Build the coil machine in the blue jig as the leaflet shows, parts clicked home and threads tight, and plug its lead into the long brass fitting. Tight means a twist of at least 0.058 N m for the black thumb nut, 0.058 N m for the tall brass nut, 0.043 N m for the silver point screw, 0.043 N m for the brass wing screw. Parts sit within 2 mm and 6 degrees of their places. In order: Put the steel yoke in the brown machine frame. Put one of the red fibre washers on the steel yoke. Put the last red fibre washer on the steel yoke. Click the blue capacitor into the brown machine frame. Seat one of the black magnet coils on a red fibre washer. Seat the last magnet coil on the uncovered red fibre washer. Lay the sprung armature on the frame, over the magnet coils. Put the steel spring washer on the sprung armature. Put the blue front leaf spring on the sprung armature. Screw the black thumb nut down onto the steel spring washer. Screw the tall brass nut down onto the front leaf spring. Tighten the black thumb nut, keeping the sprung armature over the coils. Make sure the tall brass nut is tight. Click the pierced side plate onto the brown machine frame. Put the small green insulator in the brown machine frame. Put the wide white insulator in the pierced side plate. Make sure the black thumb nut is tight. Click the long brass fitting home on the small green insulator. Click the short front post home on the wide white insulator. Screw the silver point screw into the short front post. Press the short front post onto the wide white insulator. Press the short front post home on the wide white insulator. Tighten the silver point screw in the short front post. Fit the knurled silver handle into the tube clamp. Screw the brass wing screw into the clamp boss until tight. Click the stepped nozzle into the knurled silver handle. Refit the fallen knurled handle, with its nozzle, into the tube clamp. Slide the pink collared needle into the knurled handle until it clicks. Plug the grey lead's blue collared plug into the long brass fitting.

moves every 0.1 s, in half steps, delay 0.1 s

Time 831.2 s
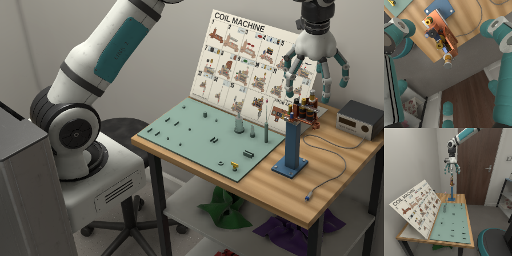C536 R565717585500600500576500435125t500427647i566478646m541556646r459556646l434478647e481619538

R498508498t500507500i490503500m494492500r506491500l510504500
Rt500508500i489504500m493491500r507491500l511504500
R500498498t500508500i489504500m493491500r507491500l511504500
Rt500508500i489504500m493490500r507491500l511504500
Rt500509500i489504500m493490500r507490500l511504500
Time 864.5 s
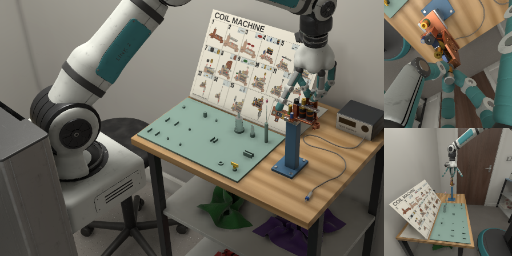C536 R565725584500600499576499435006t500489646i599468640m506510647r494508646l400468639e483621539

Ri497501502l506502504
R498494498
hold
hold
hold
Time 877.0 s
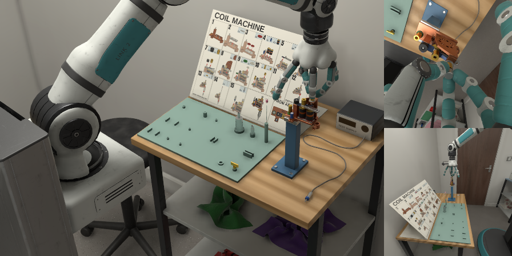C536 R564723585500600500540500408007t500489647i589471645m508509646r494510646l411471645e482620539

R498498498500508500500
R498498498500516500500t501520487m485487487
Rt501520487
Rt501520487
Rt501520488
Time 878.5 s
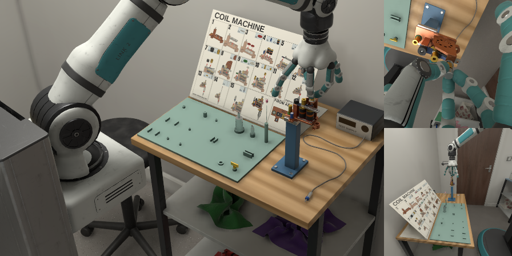C536 R564723585500600499527499404007t500489647i589471645m508510646r494510646l411471645e482620539

R498498498500508500500t502519487
R500498498500514500500t502519487
Rt502519488
R498498498500504500500t502519487
Rt502519487
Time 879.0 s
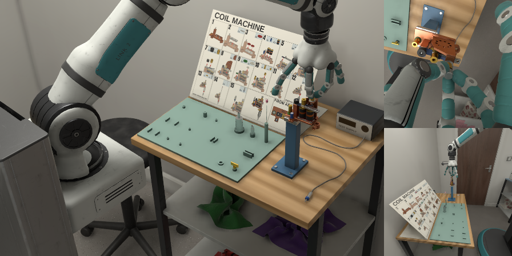C536 R565723585500600499521499402007t500489647i589471645m508510646r494510646l411471645e482621539

Rt502519487
R498496498t502519488
R498494498t502519488
Rt502519488
R498492498t502519488
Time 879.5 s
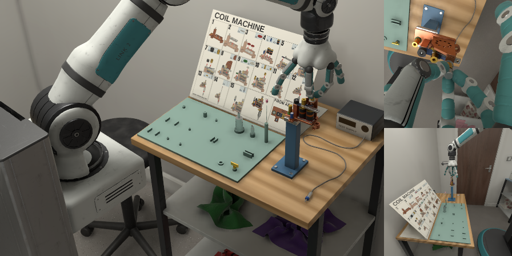C536 R565723585499600499520499402007t500489647i589471645m508510646r494509646l411471645e482621539

Rt502519488
Rt502519488
Rt502519487
R498494498500504498500t502519488
R498496498500516498500t502519488
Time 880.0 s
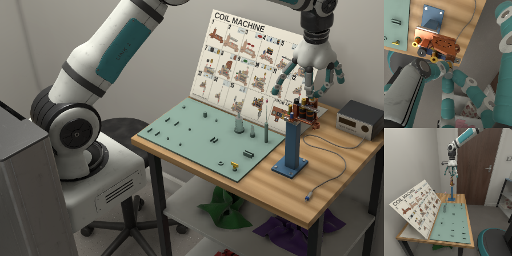C536 R565723585500600499519499402007t500489647i589471645m507510646r493509646l411471645e482620539

R498498498500526500500t502519487
R498498498500522500500t503519488
R498498498t503519488
Rt503519488
Rt503519488
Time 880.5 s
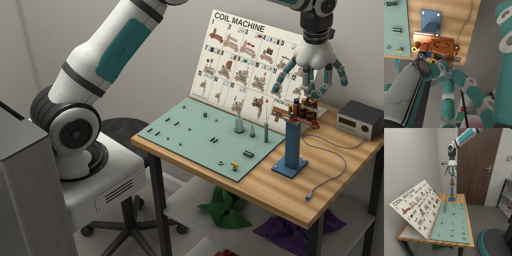C536 R565723585500600499506499400007t500489647i589471645m507510646r493509646l411471645e482620539

R498498498500502500500t503519488
R498498498500520500500t503519488
R498498498500534500500t503519488
R498498498500526500500t503519488r507484489
Rt503519488
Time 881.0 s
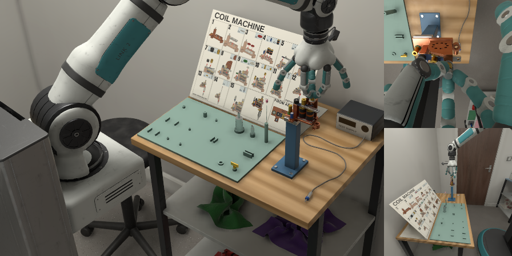C536 R565723585500600499490499401007t500489647i589471645m507510646r494510646l411471645e482620539

Rt503519488m484487487
Rt503519488
R498498498500504500500t503519488
R498498498500520500500t503519488
R498498498500534500500t503519488
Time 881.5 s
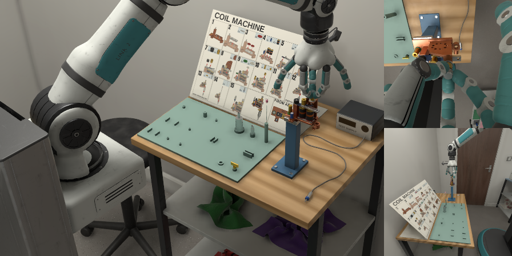C536 R565723585500600499483499401007t500489647i589471645m507510646r494510646l411471645e482620539

R498498498500526500500t503519488r506483489
Rt503519488
R498498498500502500500t503519488
Rt503519488r505483489
R498498498500504500500t503519488
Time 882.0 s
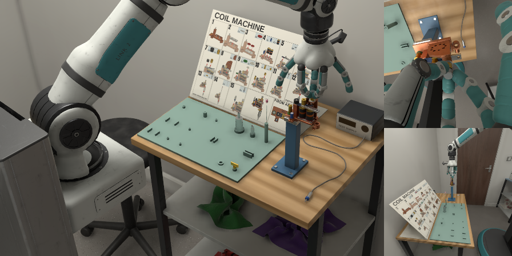C536 R565723585500600499472499404007t500489647i589471645m508509646r494510646l411471645e482621539

R498498498500520500500t503519488
R498498498500534500500t503519488
R498498498500526500500t503519488m483487487
R498498498500512500500t503519488r504483490
Rt503519488
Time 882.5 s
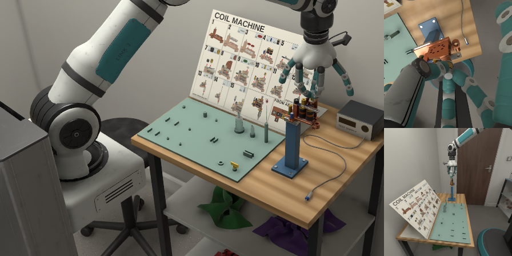C536 R565723585500600499456499410007t500489647i589471645m508509646r495510646l411471645e483621539

Rt503519488
R498498498500502500500t503519488
R498498496500520500500t504519488
R498498496500534500500t504519488
R500498498500526500500t504519488m482488487r503482490
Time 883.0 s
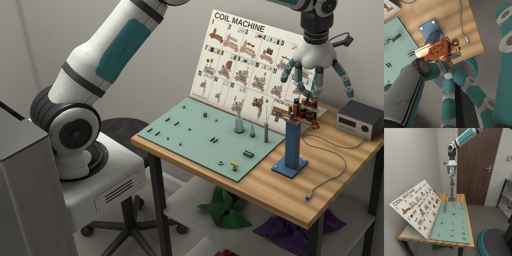C536 R565723585500600500445499417007t500489647i589471645m508509646r495510646l411471645e482621539

Rt504519488
Rt504519488
R498498498500502500500t504519488r503482489
Rt504519488m482489487
Rt504519488
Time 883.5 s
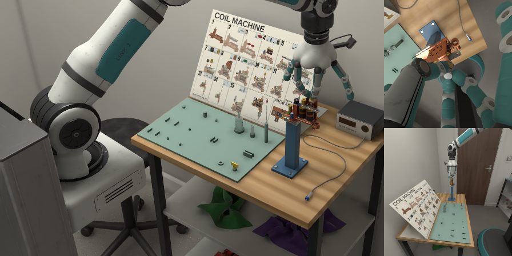C536 R565723585499600500441499419007t500489647i589471645m508509646r494510646l411471645e483621539

R498498498500502500500t504519488
R498498498500516500500t504519488
R498498496500528500500t504519488
R498498496500522500500t504519488
Rt504519488m482489487
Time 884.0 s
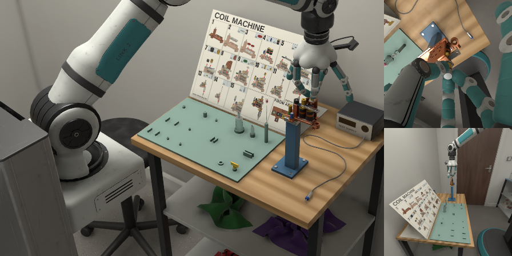C536 R565723585499600500431499428007t500489647i589471645m507509646r494510646l411471645e483621539

Rt504519488
Rt504519488r503482489
R498498498t503515492m486491491r502486493
Rt501505498m495497498r501495498
Rt500500499m501500500r500501500
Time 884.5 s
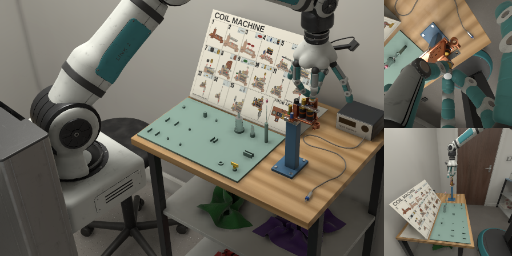C536 R565723584499600500430499428007t500488647i589471645m507509646r493510646l411471645e483621539

Rt500500499
Rt500500499m500501499r500501499
Rt500500499m500501499r499501499
Rt500498500m501503500r498502500
Rt500494500i508498496m503506500r496504501l492497496
Rt500493499i513496492m502505500l487496492
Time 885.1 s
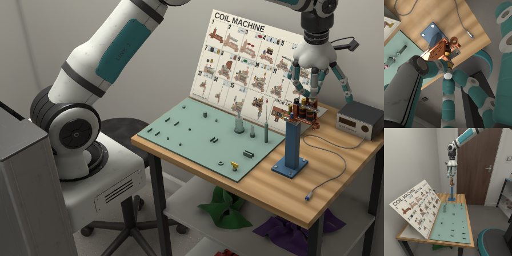C536 R565723584499600500430499429013t500485647i589471645m509511646r492512645l411471645e483621539

Rt500496500i513496492l482494488
Rt500499500i513496492m500501501l485495489
Rt500501500i509497494
Ri508497494l494498495
Ri505498495l496499497
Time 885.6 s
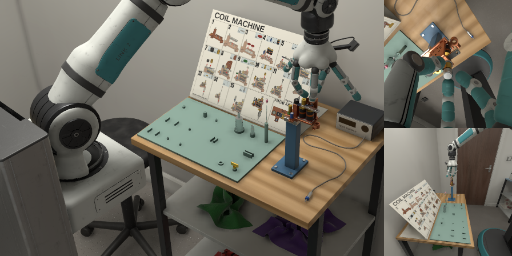C536 R565723584499600500430499429022t500481647i608465634m511515647r489515647l390464632e483621539

Ri504499497
R498496498i504499496l499499499
R498484498
R500472498
R500464498l499500499
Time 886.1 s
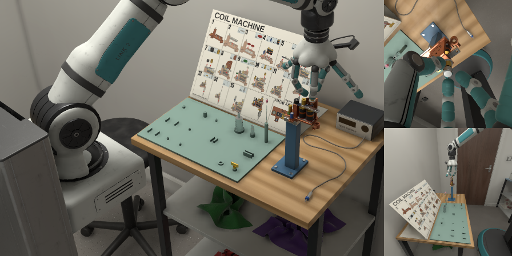C536 R565720585499600500430499429022t500481647i612463629m511515647r489515647l389463631e482620539

R498464498
R498476498
Rl498499498
hold
hold
Rt500487500i499500500m505506500r495506500l497499497
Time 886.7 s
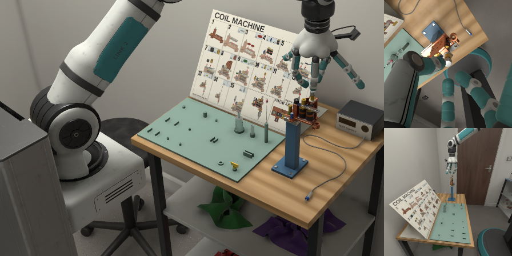C536 R565716584499600500430499429022t500481647i613463629m511515647r489515647l388463630e481619538

Rl510503508
Rt500485500m504506499r495506499l512504510
Rm504506499r495507500l515505512
Rm505507500r494508500l516505510
Rm506508501r494508501l516506509
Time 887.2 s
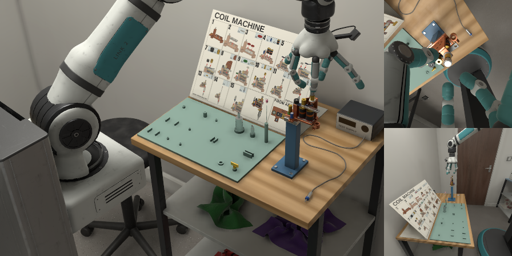C536 R565716584499600500430499429045t500464647i612463629m516523646r483523646l399467639e481619538

Rl517506509
Rl517506507
Rl517506506
Rl518506505
Rl518506504
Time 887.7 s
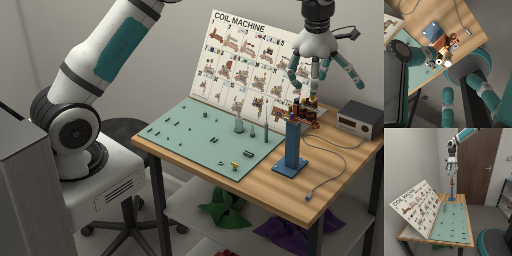C536 R565716584499600500430499429057t500464647i612463629m521529647r478530647l425476651e481619538

Rl518506503
Rl496498497
Rl506502500
Rl518506500
Rl518506500
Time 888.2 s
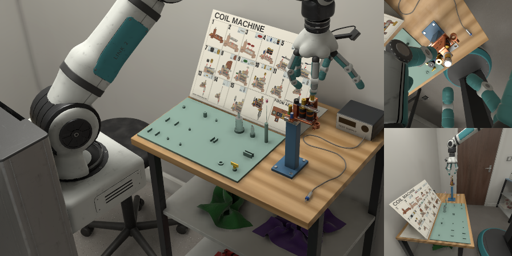C536 R565716584499600500430499429057t500463647i612463629m521529647r478530647l437479653e481619538

Rl518506499
Rl518506497
Rl517506497
Rl517505496
Rl517505494
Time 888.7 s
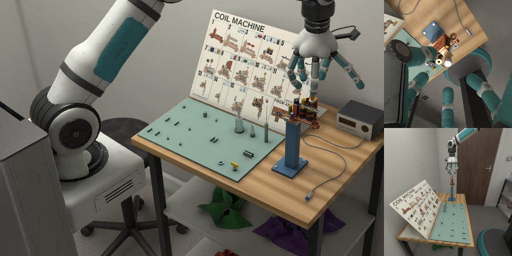C536 R565716584499600500430499429057t500463647i612463629m521529647r478530647l468490651e481619538

Rl516505494
Rl516505493
Rl515505492
Rl515505491
Rl508503499
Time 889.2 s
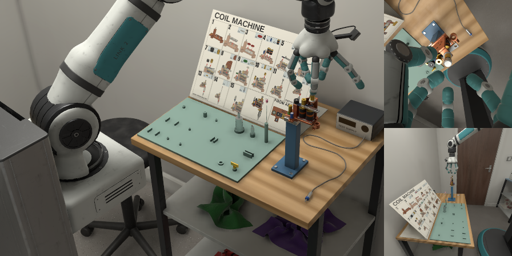C536 R565716584499600500430499429057t500463647i612463629m521529647r478530647l492497641e481619538

Rl513504489
Rl513504489
Rl513504488
Rl511504487
Rl511504487
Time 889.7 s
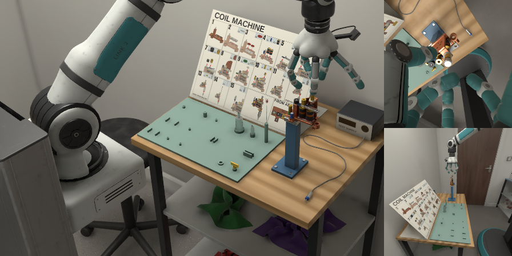C536 R565716584499600500430499429057t500463647i612463629m521529647r478530647l510503628e481619538

Rl509503488
Rl506502490
Rl503501492
Rl501500494
Rl501500494
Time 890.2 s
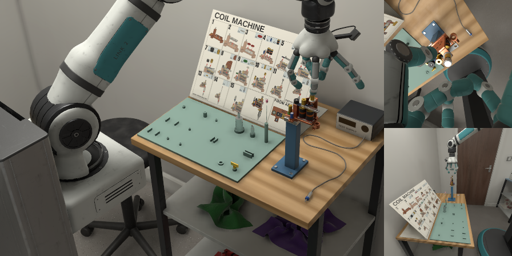C536 R565716584499600500430499429057t500463647i612463629m521529647r478530647l520507612e481619538

Rl501500494
Rl500500494
Rt500510500r501498500l499500495
Rt500513502l500500494
Rt500513501l500500494
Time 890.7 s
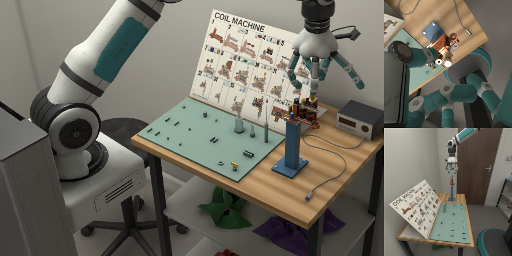C536 R565716584499600500430499429053t500468647i612463629m521529647r479529647l521507603e481619538

Rt500511499l500500494
Rl499500494
Rl499500495
hold
hold
hold
